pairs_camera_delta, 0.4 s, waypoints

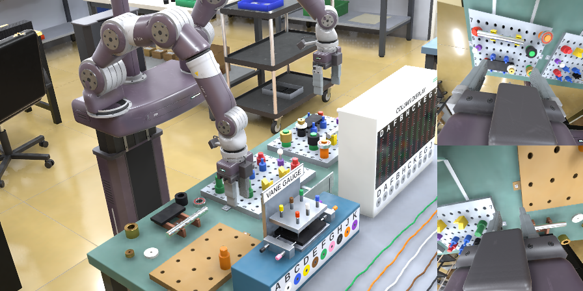R 52 137 1468, 9 88 47, -67 40 -63, 40. L 354 -195 1793, 9 89 46, -67 39 -63, 94. Base. Camera 892, -10 -89 -46

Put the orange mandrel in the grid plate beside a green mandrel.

R: position x=-36 y=+76 z=-138 rotation rx=-0.4 ry=+0.1 rz=-0.2 | L: position x=+0 y=+0 z=+0 rotation rx=+0.0 ry=+0.0 rz=-0.1 | base forward=+0 left=+0 turn_left=+0.0
